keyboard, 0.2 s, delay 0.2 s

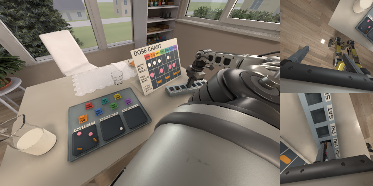R 351 431 506, 0 100 0, 24 0 -97, 8. L -360 125 -210, 0 100 0, 67 0 74, 110. Base. Head -48 46. Camera 1232, 0 72 70, 100 0 0

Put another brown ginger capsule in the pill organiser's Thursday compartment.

R> f8 x2
